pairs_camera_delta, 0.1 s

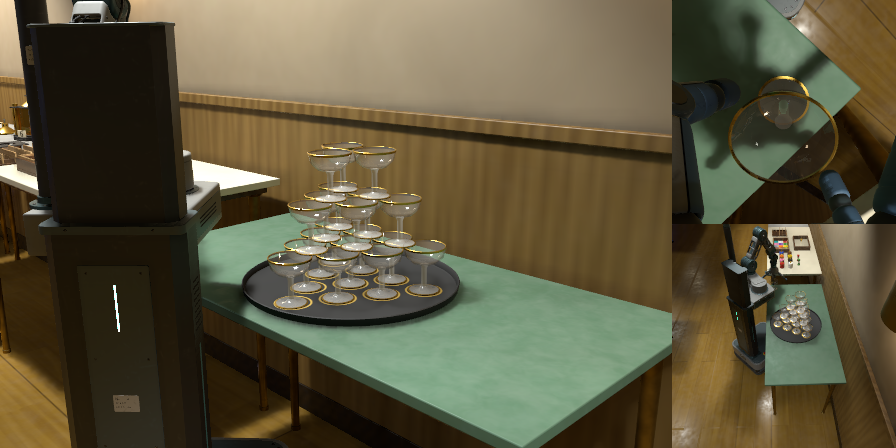R -479 -25 1778, 2 97 26, -60 -20 77, 101, tips 0 -60 158, 126 0 136, 0 61 157, -126 0 136. Base. Camera 1227, -2 -97 -26

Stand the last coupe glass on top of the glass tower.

position x=+0 y=+0 z=+0 grip=-15 thumb thumb_x=+0 thumb_y=+8 thumb_z=+0 middle middle_x=+0 middle_y=-7 middle_z=+0
